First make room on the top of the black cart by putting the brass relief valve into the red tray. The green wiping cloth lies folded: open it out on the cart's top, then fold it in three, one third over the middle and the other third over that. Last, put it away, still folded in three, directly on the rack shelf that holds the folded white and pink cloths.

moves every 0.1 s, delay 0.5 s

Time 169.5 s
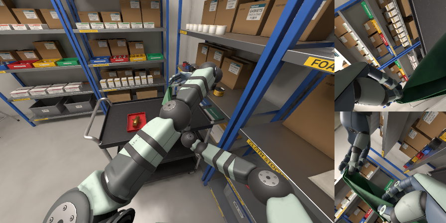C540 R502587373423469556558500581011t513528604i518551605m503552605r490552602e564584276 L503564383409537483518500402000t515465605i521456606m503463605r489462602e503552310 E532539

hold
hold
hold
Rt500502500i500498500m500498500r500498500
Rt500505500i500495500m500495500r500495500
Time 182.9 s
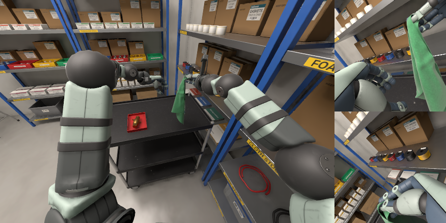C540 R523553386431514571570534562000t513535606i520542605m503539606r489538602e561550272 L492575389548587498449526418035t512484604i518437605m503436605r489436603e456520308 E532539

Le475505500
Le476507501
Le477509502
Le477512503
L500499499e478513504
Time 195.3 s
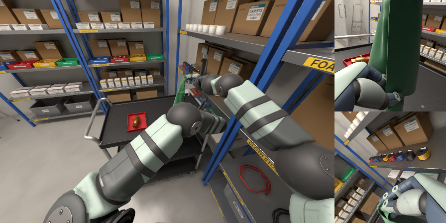C540 R523553386430514571570534563000t513535606i520542605m503539606r489538602e561550272 L524608387514557581599500483000t513469606i518458605m503460607r489462602e508549303 E532539

hold
hold
hold
hold
hold
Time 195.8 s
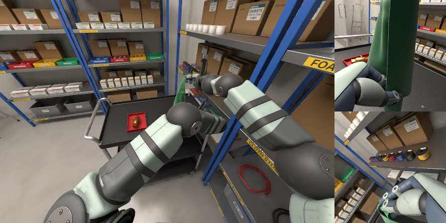C540 R523553386430514571570534563000t513535606i520542605m503539606r489538602e561550272 L524608387514557581599500483000t513467606i517459605m507459607r489462602e508549303 E532539

hold
hold
hold
hold
hold
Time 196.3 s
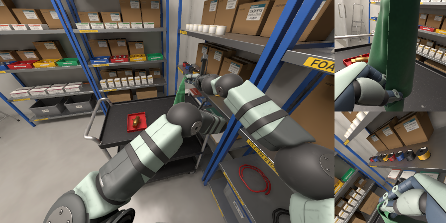C540 R523553386430514571570534563000t513535606i520542605m503539606r489538602e561550272 L524608387514557581599500483000t514467606i517459605m507459607r489462602e508549303 E532539

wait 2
R501499498500501501500 L499495491499501500500
R502498498 L498490482498501500500
R503497498499502503500 L496483472497502499500
R504496498499504504500 L493479466496503499500
R504497498499504504500 L488477467494505503500
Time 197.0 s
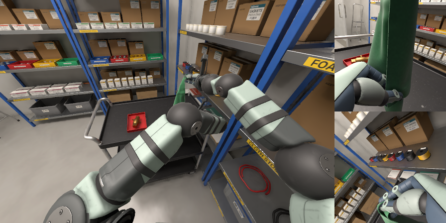C540 R523553386430514571570534563000t513535606i520542605m503539606r489538602e561550272 L524608387514557581599500483000t514467606i517459605m507459607r489462602e508549303 E532539

R505497498498504505500 L484479472492507507500
R506498499498504505500 L484483480491509510500
R505498499498503504500 L484486487492509512500
R504499499498503504500 L484487492492509513500
R505499498498503505500 L485488493492510513500
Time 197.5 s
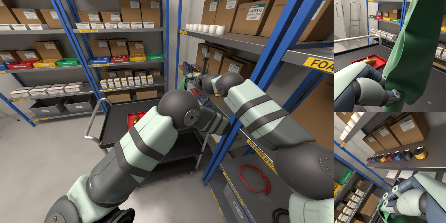C540 R525552386433511574571539559000t513535606i520542605m503539606r489538602e560550272 L521600373518563576598499478000t514467606i517459605m507459607r489462602e502533298 E532539

R505499498498503505500 L485488495492510513500
R505499498497503504500 L484487497493509513500
R504499498497503504500 L484486498493509513500
R504500498498503505500 L484486500493510513500
R504501498498503505500 L483484502493511513500t502475489
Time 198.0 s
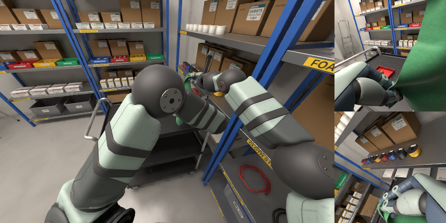C540 R527551387437509577571547552000t513535606i520542605m503539606r489538602e559549272 L513593366515577562591514460000t513467606i517459605m507459607r489462602e492522292 E532539

R506501498497504506500 L483483504494511513500
R505501498497504507500 L482481506494511513500
R505502497497504507500 L481479508494511513500
R505503497497505507500 L481476510495511512500
R505503498497505507500 L481475512495511512500
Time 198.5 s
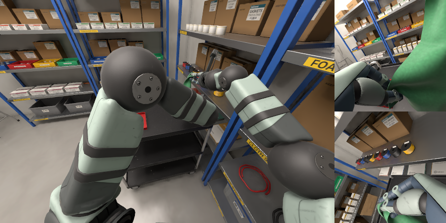C540 R530551387441507580569556546000t513535606i520542605m503539606r489538602e557549272 L504586366506587549576528441000t513467606i517459605m507459607r489462602e484515289 E532539

R505503498497505507500 L480475514495511513500
R505503497497505507500 L481476514495511512500
R504503497497504506500 L485480511496509510500
R504502497498503504500 L490485508497507507500
R502501497499502502500 L495491504
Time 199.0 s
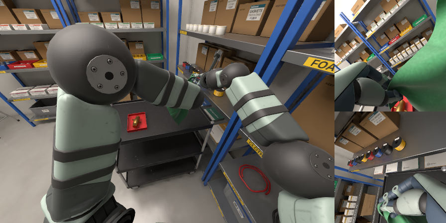C540 R533553387447505585565567537000t513535606i520542605m503539606r489538602e553549273 L494575371494592539554536424000t513467606i517460605m507459607r489462602e474510286 E532539

R501500497500501501500 L499496500500501501500
hold
hold
R501500497
hold
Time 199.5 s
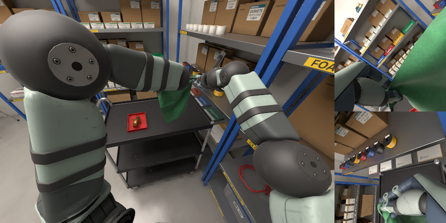C540 R535554387452504588560574529000t513535606i520542605m503539606r489538602e550549273 L486566377485593534537537415000t513467606i517460605m507459607r489462602e468508284 E532539

R501500496
hold
R501500496
hold
hold
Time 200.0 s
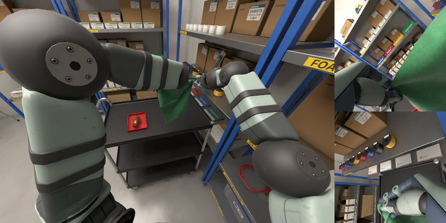C540 R535554388453504588560574529000t513535606i520542605m503539606r489538602e550549273 L486566377485593534537537415000t513467606i517460605m507459607r489462602e468508284 E532539

hold
hold
hold
hold
hold
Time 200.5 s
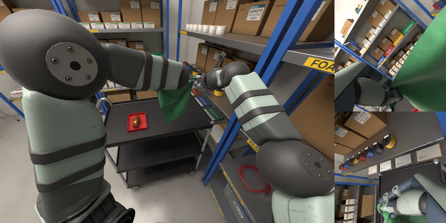C540 R535554387452504588560574529000t513535606i520542605m503539606r489538602e552549273 L486566377485593534537537415000t513467606i517460605m507459607r489462602e468508284 E532539

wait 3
R502501497500501502500 L501499505501503501500
R503503497499501504500 L502498513502507501500
R503506498498502506500 L503498522504512502500
R503507498497503507500 L504498528505515502500
R503507497497504508500 L504498530505516502500
R503507496498504508500 L504498530505517502500
R504508496498504508500 L506498529506517503500
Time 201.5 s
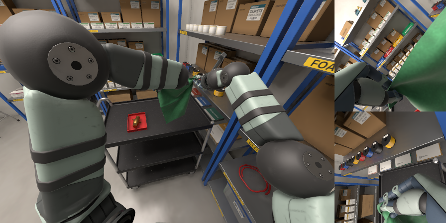C540 R536555387453503588558576528000t513536606i520542605m503539606r489538602e552549273 L487566380486592536532539414000t513467606i517460605m507459607r489462602e467509286 E532539

R505508497497503508500 L508498529506517502500
R505508497497503509500 L508499529506517502500
R503508496497504509500 L508500530506517502500
R504510496497504509500 L512502531507516502500
R503511497498504509500 L518503532508516501500
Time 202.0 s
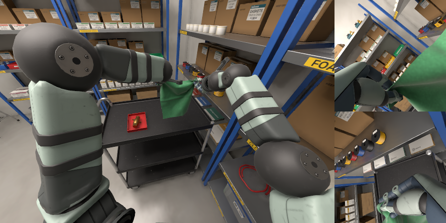C540 R538559387459501591549585521000t513536606i520542605m503539606r489538602e552551273 L489566397494588547504547412000t513467606i517460605m507459607r489462602e460512294 E532539

R505513497498504509500 L522505531510514500500
R504514497498504509500 L526508529511512499500
R503514496499504508500 L530510526512509497500
R502515496499504507500 L532511524512507496500
R502514497500503507500 L534511521511506496500
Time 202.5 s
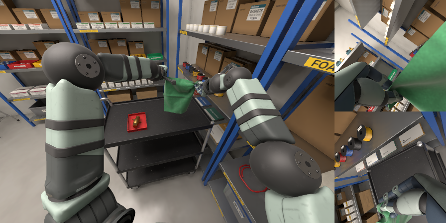C540 R540564387465500594535593513000t513536606i520542605m503539606r489538602e552552274 L496567415507582557477557421000t513468606i517460605m507459607r489462602e455520307 E532539

R500513497500503507500 L533512518510505497500
R501511497500503506500 L527510513509504497500
R500508497499502504500 L521507508507503498500
L510502503504502499500
hold
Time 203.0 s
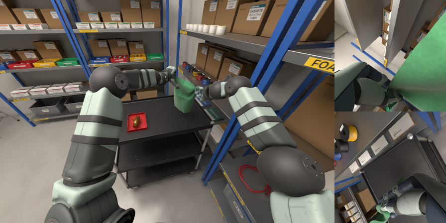C540 R541572387472497596522597509000t513536606i520542605m503539606r489538602e559558275 L511572430521568570468572439000t513468606i517460605m507459607r489462602e463535320 E532539

hold
hold
hold
hold
hold
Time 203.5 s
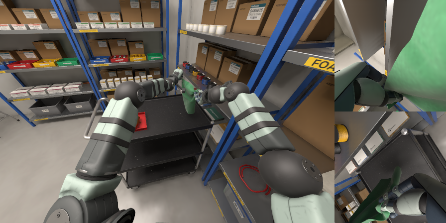C540 R542576387475497597516598507000t513536606i520542605m503539606r489538602e561561275 L520575435526561575467579448000t513468606i517461605m507459607r489462602e469545325 E532539

hold
hold
hold
hold
hold
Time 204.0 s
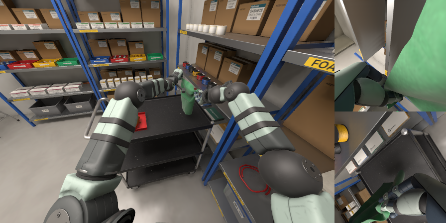C540 R542576387475497597516598507000t513536606i520542605m503539606r489538602e561561275 L520575435526561575467579448000t513468606i517460605m507459607r489462602e469545325 E532539

hold
hold
hold
hold
hold
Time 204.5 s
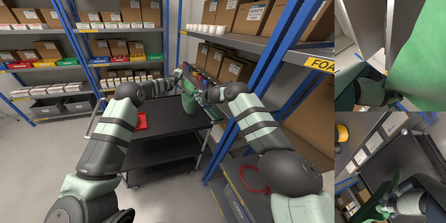C540 R542576387475497597516598507000t513536606i520542605m503539606r489538602e561561275 L520575435526561575467579448000t513468606i517460605m507459607r489462602e469545325 E532539

hold
hold
hold
hold
hold
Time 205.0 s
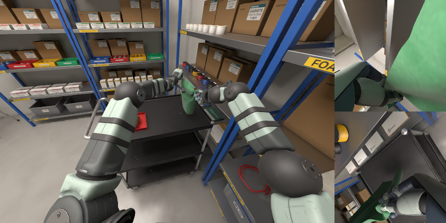C540 R542576387475497597516598507000t513536606i520542605m503539606r489538602e561561275 L520575435526561575467579448000t513468606i517460605m507459607r489462602e469545325 E532539

hold
hold
hold
hold
hold
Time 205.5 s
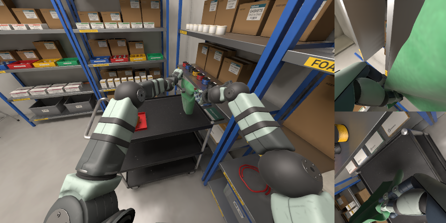C540 R542576387475497597516598507000t513536606i520542605m503539606r489538602e561561275 L520575435526561575467579448000t513468606i517460605m507459607r489462602e469545325 E532539

hold
hold
hold
hold
hold
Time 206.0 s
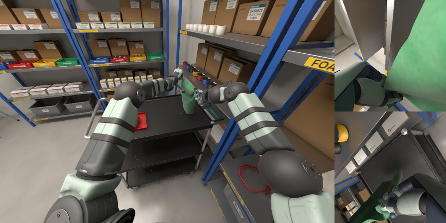C540 R542576387475497597516598507000t513536606i520542605m503539606r489538602e561561275 L520575435526561575467579448000t513468606i517460605m507459607r489462602e469545325 E532539

hold
hold
hold
hold
hold
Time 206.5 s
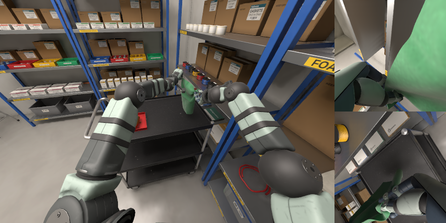C540 R542576387475497597516598507000t513536606i520542605m503539606r489538602e561561275 L520575435526561575467579448000t513468606i517460605m507459607r489462602e469545325 E532539

hold
hold
hold
hold
hold
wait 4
